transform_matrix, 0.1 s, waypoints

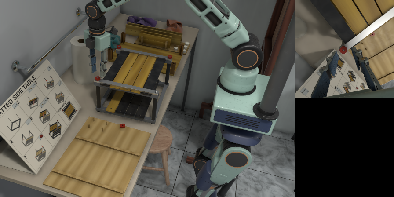R 606 0 237, 1 0 -100, -92 38 0, 42. Camera 135 1094 1049, 17 -76 -63, -96 -27 7
matrix: -0.384 -0.923 0.007 0.606 -0.923 0.384 0.004 0.000 -0.006 -0.004 -1.000 0.237; gripper: 0.042

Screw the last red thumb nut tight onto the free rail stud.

matrix: -0.122 -0.993 -0.001 0.587 -0.993 0.122 0.005 0.010 -0.005 0.002 -1.000 0.237
